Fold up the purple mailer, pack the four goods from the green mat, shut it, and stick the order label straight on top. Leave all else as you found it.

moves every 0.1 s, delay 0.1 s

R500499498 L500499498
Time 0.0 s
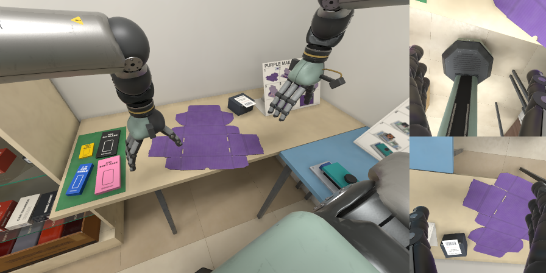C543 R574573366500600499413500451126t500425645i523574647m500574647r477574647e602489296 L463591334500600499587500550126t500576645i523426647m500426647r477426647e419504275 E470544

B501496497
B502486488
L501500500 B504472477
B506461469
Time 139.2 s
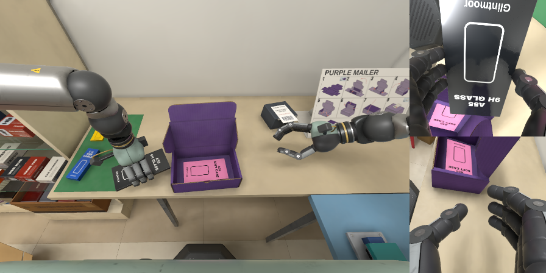C550 R564604334418553518493458590026t500478645i523521647m500521647r477521647e646550246 L450620319499600501459499591084t500554645i523452646m500452647r477452647e385522299 E500550

L543496482499514500500e537488525
L546497488500513499500e542490525
L550498494500511499500e548493526
L552499499500510499500e551496524
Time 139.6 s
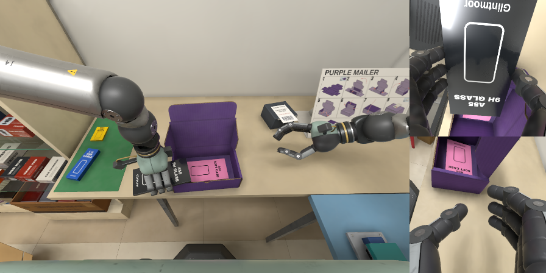C550 R564604334418553518493458590026t500478645i523521647m500521647r477521647e646550246 L473619313499600501479499598084t500554645i523452646m500452647r477452647e404517310 E500550

L553500502500510500500e554498522
L553500504500510500500e553500518
L547501510500508499500e546501512
L539503517500506499500
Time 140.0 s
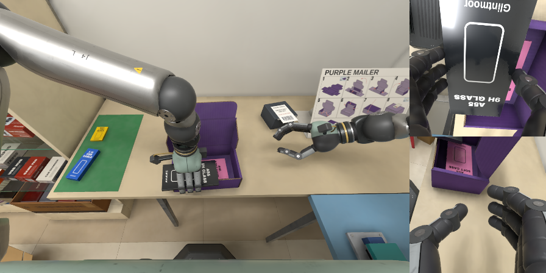C550 R563604334417553518493458591026t500478645i523521647m500521647r477521647e645550246 L493619316499600500491500600084t500554645i523452646m500452647r477452647e426516318 E500550

L528505527
L518506532
L509503522
L501500506
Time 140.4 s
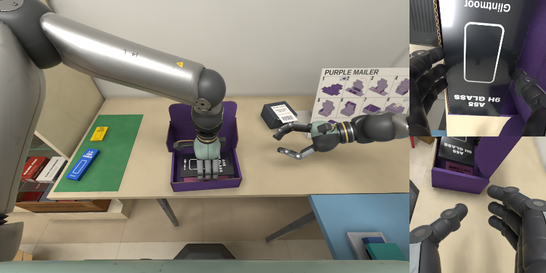C550 R563604334418553518493458591026t500478645i523521647m500521647r477521647e646550246 L502621327499600500493500600084t500554645i523452646m500452647r477452647e436519319 E500550

L498499499
hold
hold
hold
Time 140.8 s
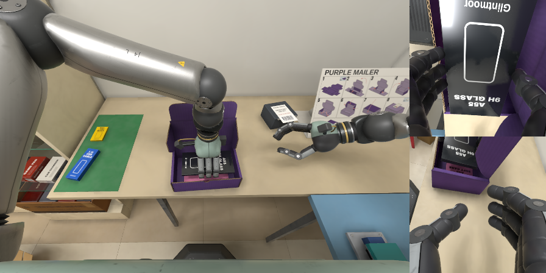C550 R563604334418553518493458590026t500478645i523521647m500521647r477521647e646550246 L502621328500600500493500600084t500554645i523452646m500452647r477452647e436519320 E500550

L499500500
L499500501
hold
hold
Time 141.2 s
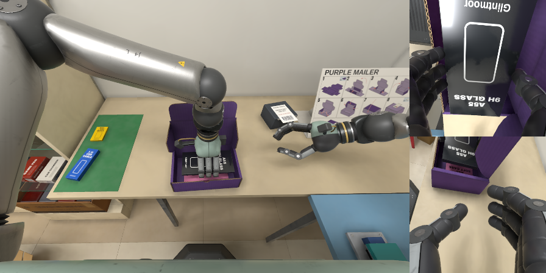C550 R563604334417553518493458590026t500478645i523521647m500521647r477521647e646550246 L502621328500600500493500600084t500554645i523452646m500452647r477452647e436519320 E500550

hold
L498508507
L498518514
L499526511
L499530505
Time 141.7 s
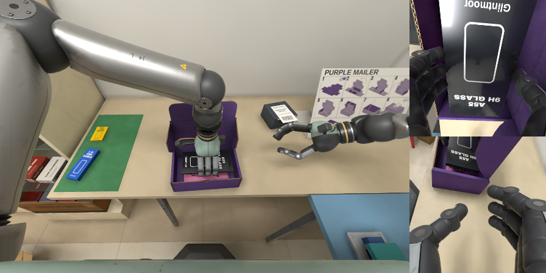C550 R563604334418553518493458590026t500478645i523521647m500521647r477521647e646550246 L502627332500600500493500600084t500554645i523452646m500452647r477452647e437524322 E500550

L499525500
L499519499
L500511499
L499507499t500490500i500505500m500506500r500505500
